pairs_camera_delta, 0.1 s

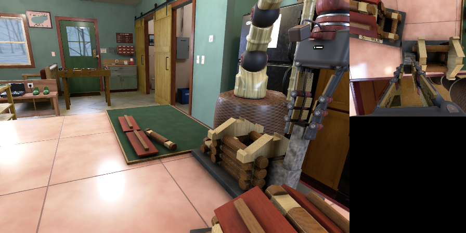R 259 21 417, -14 96 26, -38 -29 88, 21. Camera 331, 1 -95 -30

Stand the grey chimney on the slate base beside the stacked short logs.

position x=-3 y=+5 z=+2 rotation rx=-0.6 ry=+1.0 rz=+0.1 grip=-21
